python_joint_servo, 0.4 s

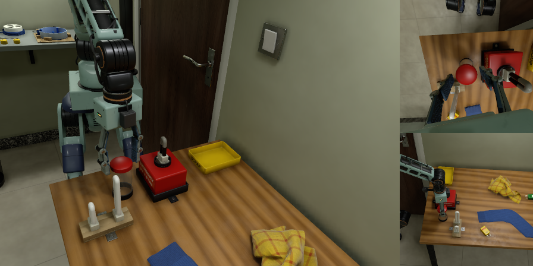R joints 19 31 28 95 -17 58 -8, 542 12 118, 0 0 -100, -38 93 0, 76. Torso joints 271. Camera 1152 -63 597, -77 37 -53, 37 92 11
arm.servo_j([0.340, 0.545, 0.490, 1.665, -0.292, 1.004, -0.142])
arm.gripper.move(0.076)
torso.move(0.271)

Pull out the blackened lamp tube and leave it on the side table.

arm.servo_j([0.358, 0.496, 0.447, 1.560, -0.036, 1.159, 0.200])
